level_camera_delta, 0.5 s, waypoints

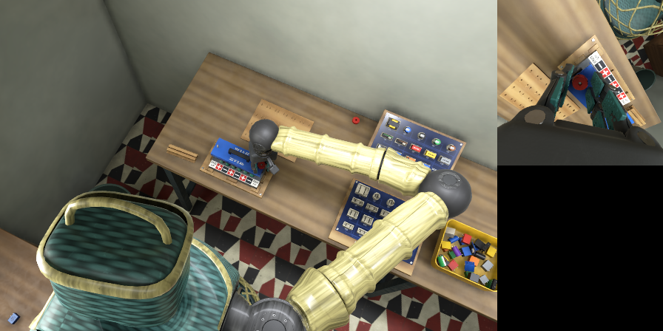R 55 1347 506, 0 100 0, -99 0 -16, 33. Base. Camera 2269, 1 94 35, 100 -1 0

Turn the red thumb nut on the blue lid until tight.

R500500500500443500467 B500500500
